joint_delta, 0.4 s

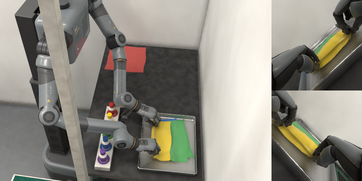R joints -1 38 -23 89 34 -17 -1, 571 -312 37, 33 6 -94, 89 32 33, 0, tips 17 39 123, 24 54 125, 6 52 124, -14 43 56. L joints 40 -1 -88 55 -19 -65 105, 540 -135 30, 33 5 -94, -94 2 -33, 0, tips 18 -49 122, 25 -64 123, 6 -58 124, -14 -43 56. Torso joints 794. Base. Camera 650 -1233 1492, -13 66 -74, 98 22 2

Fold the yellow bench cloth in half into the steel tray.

R495503502508498494502500t504524489i499484493m500490494r500500500 L498502501508499495497500t503479489i500507498m500512494r500501501
